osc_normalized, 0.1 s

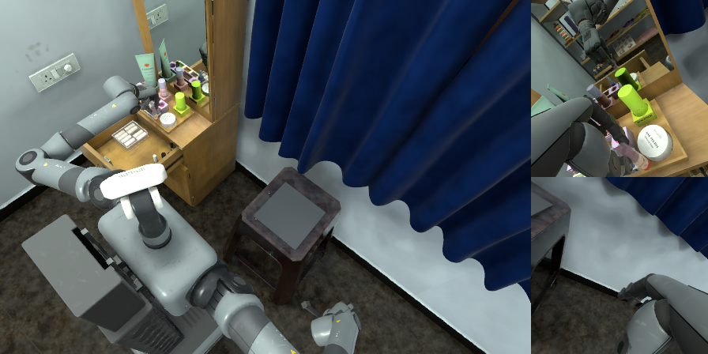R 338 -469 132, 0 0 -100, 97 -25 0, 96, tips 17 -13 122, 29 106 123, 6 107 125, -18 107 121. L 407 563 261, 5 0 -100, -96 -27 -5, 4, tips 16 -31 124, 25 -59 125, 6 -44 64, -13 -42 56. Base. Camera -47 -330 1365, 43 28 -86, 68 -72 11

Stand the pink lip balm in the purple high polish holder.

[0.000, 0.000, 0.000, 0.000, 0.000, 0.000, -1.00, 0.000, 0.000, 0.000, 0.000, 0.000, 0.000, 0.000, 0.000, 0.000, 0.000, 0.000, 0.000, 0.106, 0.059, 0.015, -0.006, -0.006, 0.053, 1.00, 0.000, 0.000, 0.000, 0.000, 0.000, 0.000, 0.000, 0.000, 0.000, 0.000, 0.000, 0.000, 0.000, 0.000, 0.000]
